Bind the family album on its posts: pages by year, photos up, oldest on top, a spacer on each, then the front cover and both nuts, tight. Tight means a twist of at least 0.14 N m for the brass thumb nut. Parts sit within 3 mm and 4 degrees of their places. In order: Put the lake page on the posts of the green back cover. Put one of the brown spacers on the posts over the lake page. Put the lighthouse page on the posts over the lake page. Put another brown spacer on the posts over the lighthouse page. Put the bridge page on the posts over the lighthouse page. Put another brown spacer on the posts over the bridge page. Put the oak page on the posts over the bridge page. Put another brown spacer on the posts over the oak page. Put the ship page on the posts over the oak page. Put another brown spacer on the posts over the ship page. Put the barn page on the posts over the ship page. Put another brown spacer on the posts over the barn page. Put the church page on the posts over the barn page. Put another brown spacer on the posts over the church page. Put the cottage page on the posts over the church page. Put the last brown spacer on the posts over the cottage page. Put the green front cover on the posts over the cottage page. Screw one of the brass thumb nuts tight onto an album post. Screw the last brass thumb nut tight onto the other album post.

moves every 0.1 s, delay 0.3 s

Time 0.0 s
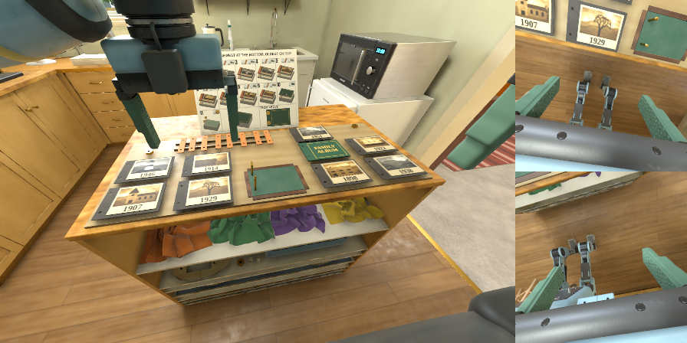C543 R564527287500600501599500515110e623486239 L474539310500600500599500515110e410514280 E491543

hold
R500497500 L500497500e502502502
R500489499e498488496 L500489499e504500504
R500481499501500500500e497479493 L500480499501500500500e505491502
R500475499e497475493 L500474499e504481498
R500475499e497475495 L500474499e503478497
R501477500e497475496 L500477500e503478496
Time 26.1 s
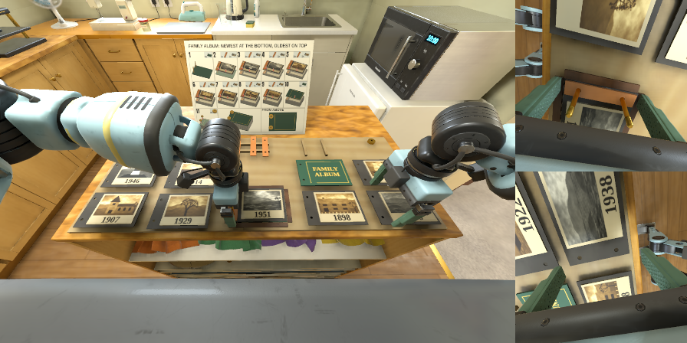C551 R576596305500600500501500400106e637546257 L482607306500600500500500600106e406533299 E500552

L460493511e466496483
Re500500501 L450497513e459498477
L447499514e459502474
L447498515e462501472
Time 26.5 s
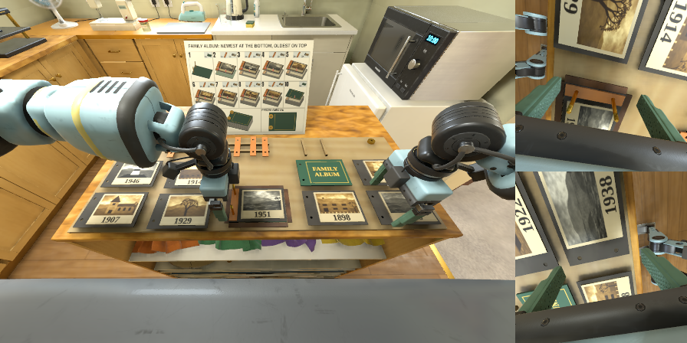C551 R576596305500600500501500400106e637547257 L473600308501600500500500600106e396530294 E500552

L446501514
L446499515
L446500515
L447500514
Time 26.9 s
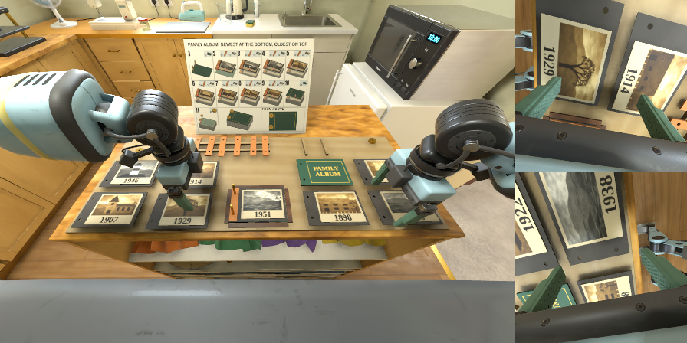C551 R576595304500600500501500400106e637545256 L450598314501600500500500600106e379530281 E500552

L447499514e480504475
L447499515e482501475
L446499515
L447499515
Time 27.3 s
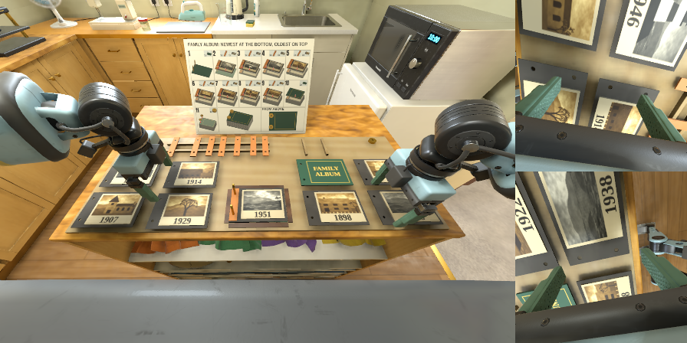C551 R576595304500600500501500400106e637545256 L427598320501600500500500600106e368533269 E500552

L447500514
L449499514
L457500511
L469500508
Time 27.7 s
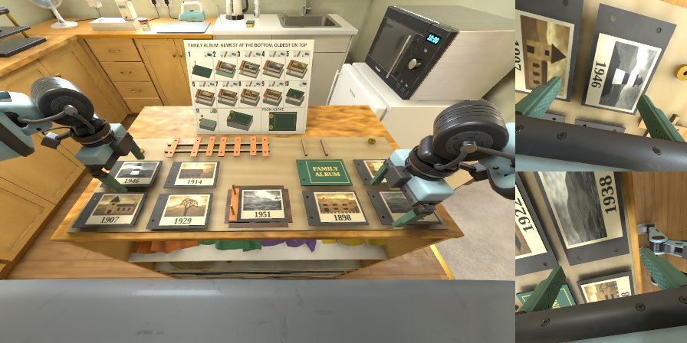C551 R576595305500600500501500400106e637545256 L401598328500600500500500600106e362535261 E500552

L484499505
L495499502
hold
hold
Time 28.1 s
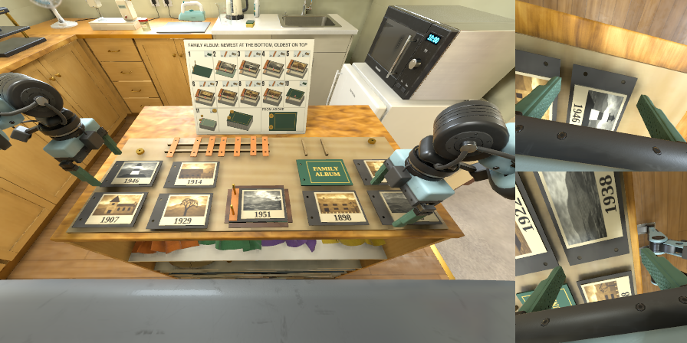C551 R576595305500600500501500400106e637545257 L387598331500600500500500600106e361536259 E500552

L501510500
L501519500e500503501
L500520499e501503503
L500513500e500502500
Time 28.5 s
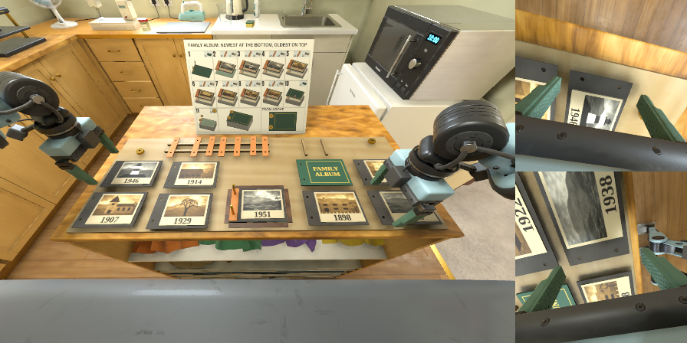C551 R576595305500600500501500400106e637545257 L387600331500600500500500600106e361537259 E500552

L501507501
L500504500
hold
L500500500500500500488
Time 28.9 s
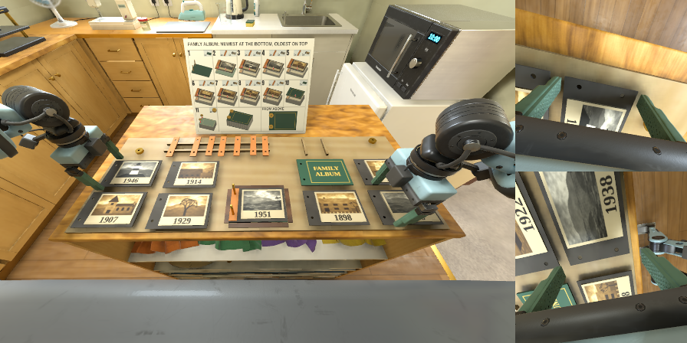C551 R576595304500600500501500400106e637545256 L387605331500600500500500600106e361537260 E500552

hold
hold
hold
L500500500500500500494
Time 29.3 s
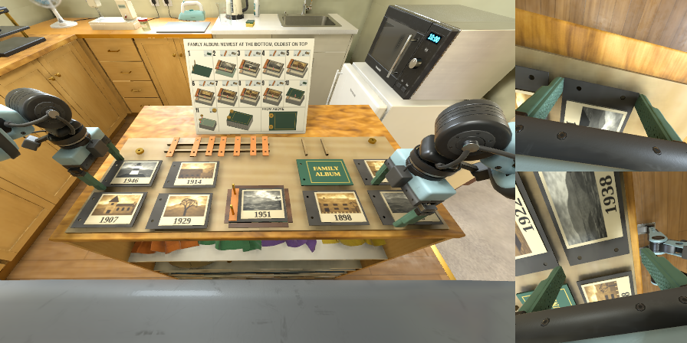C551 R576595304500600500501500400106e637545256 L387606331500600500500500600099e361537260 E500552

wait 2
L502490499
L506481498
L516478495
L528482492
L540486489
L548489487e506492510
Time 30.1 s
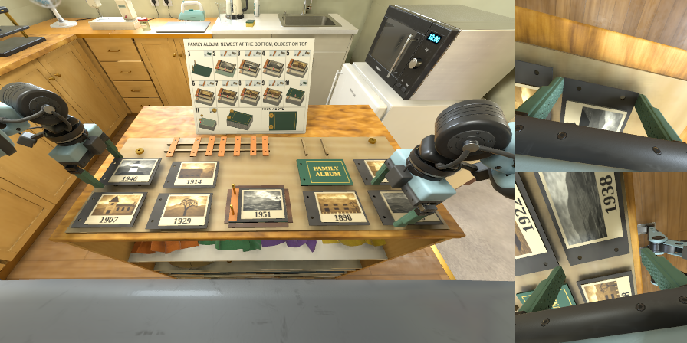C551 R576595304500600500501500400106e637545256 L389601330500600500500500600099e361535259 E500552

L553490486e509490514
L554491486e511491517
L554491486e514491520
L554492486e516491523
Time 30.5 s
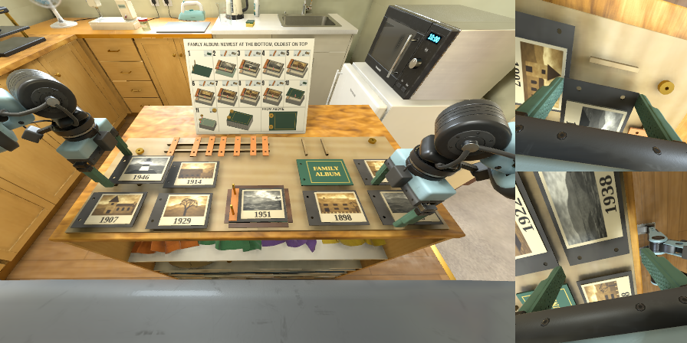C551 R576595304500600500501500400106e637545256 L407595325500600500499500600099e364532263 E500552

L553493486e520491524
L554495485e523492526
L555496485e528491528
L555499485e532492529
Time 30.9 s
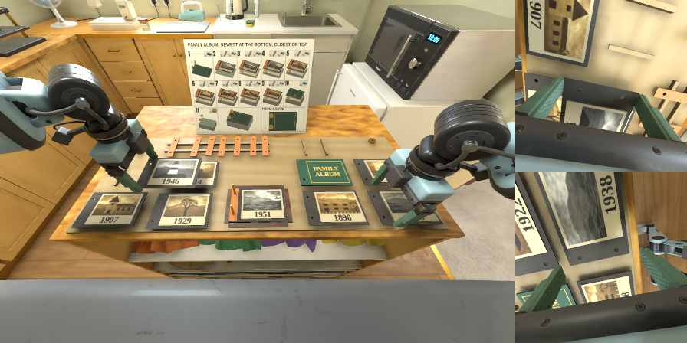C551 R576595304500600500501500400106e637545256 L430591319500600500499500600099e371528273 E500552

L554500485e535492528
L554500485
L554499485
L552500486
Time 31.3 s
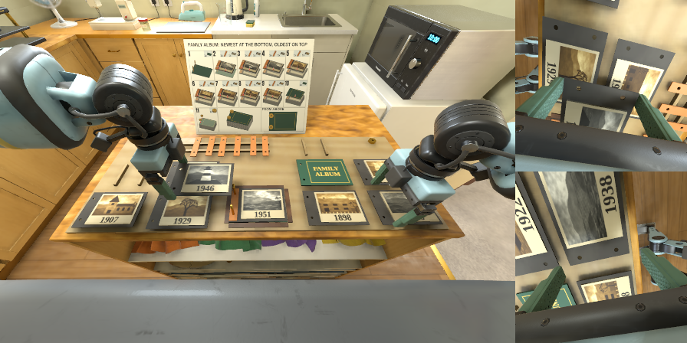C551 R576595304500600500501500400106e637545256 L454590313500600500499500600099e385525286 E500552

L544500489
L532500492e529496512
L516500495e515497506
Le504499501
